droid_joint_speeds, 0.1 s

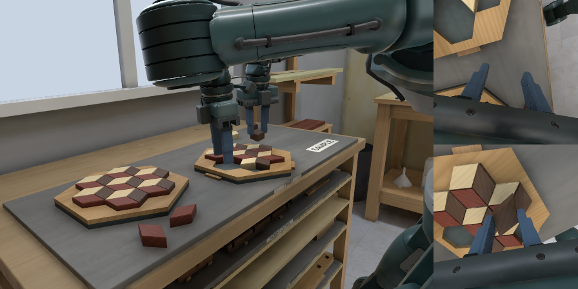R joints 90 26 -100 97 -91 81 -79, 451 -76 99, 0 -2 -100, -50 -87 1, 35. L joints 80 47 -88 112 86 -84 -61, 410 163 100, -4 -8 -100, -82 58 -1, 51. Torso joints 434. Base. Camera 40 715 314, 55 -79 -28, -82 -57 -2

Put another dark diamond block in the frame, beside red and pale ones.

[-0.07, -0.70, 0.05, -0.54, 0.05, 0.06, -0.50, 0.99, -0.03, 0.58, 0.02, 0.16, -0.07, -0.03, -0.37, 0.54, 0.000, 0.000, 0.000, 0.00]
